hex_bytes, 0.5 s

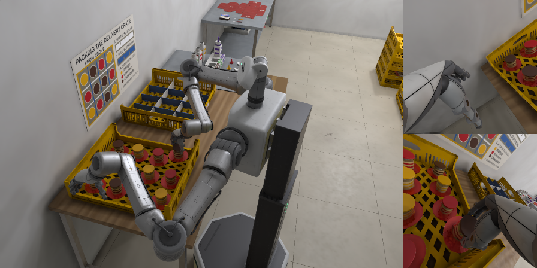R -93 1148 1290, 0 100 0, -50 0 87, 51, tips 13 16 134, 26 83 136, 7 83 135, -11 45 63. L -405 1001 861, 0 100 0, 95 0 -30, 104, tips 9 10 133, 25 -112 135, 6 -113 135, -11 -113 131. Base. Camera 2032, 2 63 78, 100 -2 0

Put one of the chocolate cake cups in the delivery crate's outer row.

7B8C5046E7F480B7C8A747FF80A7F480080080080080080080080D7E3800800800800800800000800800800800800800800800800800800800800800800
